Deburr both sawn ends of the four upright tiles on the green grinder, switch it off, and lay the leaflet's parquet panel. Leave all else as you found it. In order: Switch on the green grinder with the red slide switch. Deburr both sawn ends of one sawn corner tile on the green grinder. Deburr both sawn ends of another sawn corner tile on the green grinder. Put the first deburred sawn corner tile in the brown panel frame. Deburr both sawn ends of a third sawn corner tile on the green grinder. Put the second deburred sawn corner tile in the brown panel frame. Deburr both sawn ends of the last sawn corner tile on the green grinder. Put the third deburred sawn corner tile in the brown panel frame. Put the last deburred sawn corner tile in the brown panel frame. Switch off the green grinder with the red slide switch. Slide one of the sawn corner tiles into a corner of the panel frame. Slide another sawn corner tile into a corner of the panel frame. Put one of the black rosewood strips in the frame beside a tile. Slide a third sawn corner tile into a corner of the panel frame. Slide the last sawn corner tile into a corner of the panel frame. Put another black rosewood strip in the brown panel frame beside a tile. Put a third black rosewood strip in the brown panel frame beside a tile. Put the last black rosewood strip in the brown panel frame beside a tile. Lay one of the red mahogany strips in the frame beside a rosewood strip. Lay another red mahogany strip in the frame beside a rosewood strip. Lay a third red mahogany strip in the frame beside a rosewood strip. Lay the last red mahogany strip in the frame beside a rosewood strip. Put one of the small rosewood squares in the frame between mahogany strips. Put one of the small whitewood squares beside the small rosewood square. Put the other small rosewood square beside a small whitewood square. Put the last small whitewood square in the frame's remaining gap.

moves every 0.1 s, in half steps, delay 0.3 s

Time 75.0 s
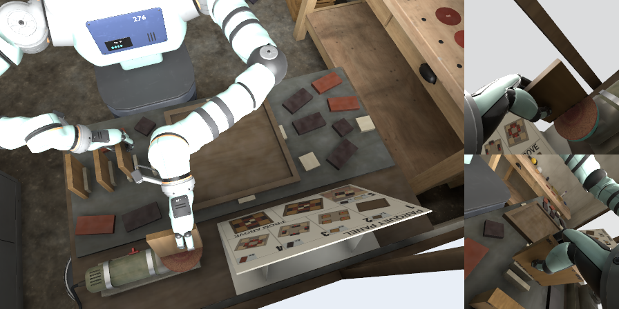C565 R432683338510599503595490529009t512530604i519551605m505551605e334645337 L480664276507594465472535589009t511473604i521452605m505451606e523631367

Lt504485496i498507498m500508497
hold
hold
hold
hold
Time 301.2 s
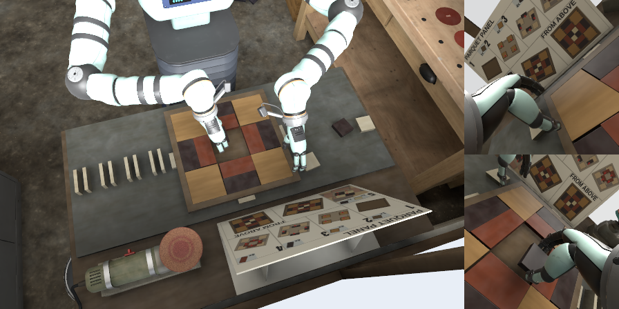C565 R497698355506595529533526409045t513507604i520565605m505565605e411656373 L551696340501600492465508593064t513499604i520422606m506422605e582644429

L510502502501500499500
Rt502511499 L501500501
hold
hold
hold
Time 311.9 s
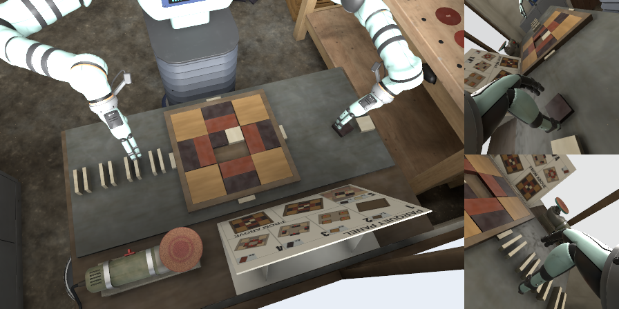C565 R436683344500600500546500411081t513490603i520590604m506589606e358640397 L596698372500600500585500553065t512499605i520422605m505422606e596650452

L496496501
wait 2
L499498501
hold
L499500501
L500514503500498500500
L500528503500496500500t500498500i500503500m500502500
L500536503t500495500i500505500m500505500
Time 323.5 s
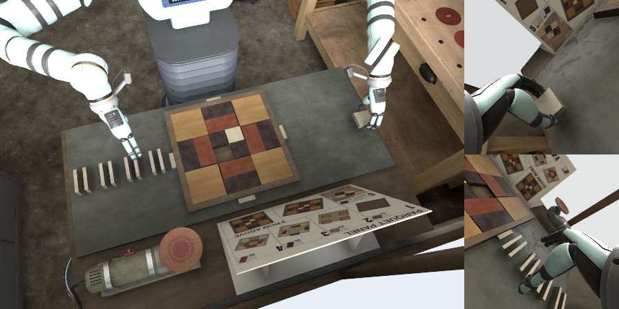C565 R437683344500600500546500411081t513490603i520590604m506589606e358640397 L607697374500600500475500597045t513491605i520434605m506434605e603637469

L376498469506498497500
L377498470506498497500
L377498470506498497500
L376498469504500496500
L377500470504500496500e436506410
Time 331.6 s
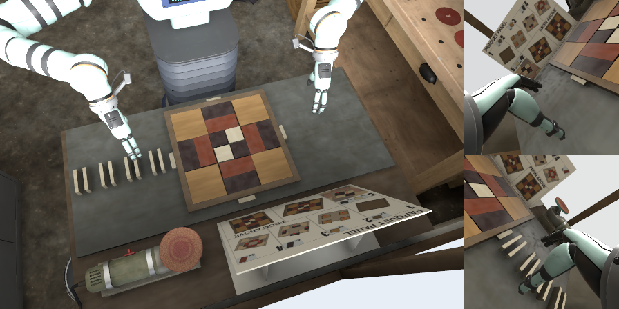C565 R436683344500600500546500411081t513490603i520590604m506589606e358640397 L565683383500600500488500599081t513511603i520411604m505411605e602628469

hold
hold
hold
hold
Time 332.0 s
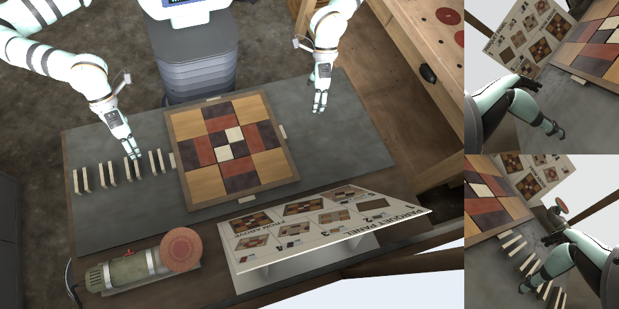C565 R436683344500600500546500411081t513490603i520590604m506589606e358640397 L565683383500600500488500599081t513511603i520411604m505411605e602628469

hold
hold
hold
hold
hold
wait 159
done
